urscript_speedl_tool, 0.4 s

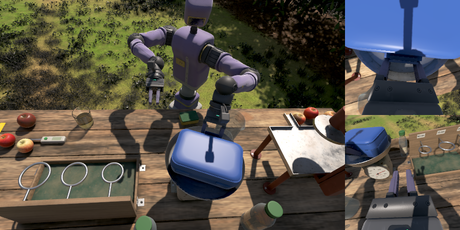R -41 499 492, 0 27 -96, -100 0 0, 16. L 162 517 350, -17 82 -55, -96 -1 29, 47. Camera 765, 5 76 65, 100 -6 0

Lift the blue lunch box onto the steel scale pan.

speedl(in_tool([0.000, -0.002, 0.002, 0.00, 0.00, 0.00]), a=5) # right
rq_move(196) # right
speedl(in_tool([0.000, -0.002, 0.001, 0.00, 0.00, 0.00]), a=5) # left
rq_move(0) # left
